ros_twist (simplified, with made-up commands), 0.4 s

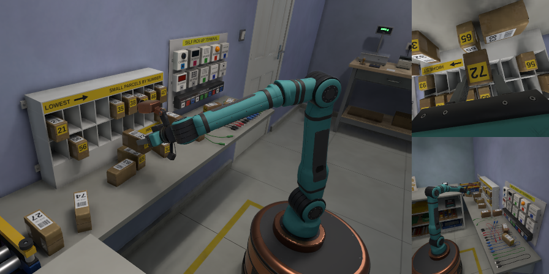R 800 243 168, 82 -31 -48, 36 93 0, 48. Base. Camera 387 1201 728, 15 -88 -46, -97 -21 9

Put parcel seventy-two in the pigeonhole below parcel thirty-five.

twist: {linear: {x: 0.031, y: -0.031, z: 0.002}, angular: {x: 0.00, y: 0.00, z: 0.00}}
gripper: {position: 0.045}
cmd_vel: {linear: {x: 0.000, y: 0.000}, angular: {z: 0.000}}
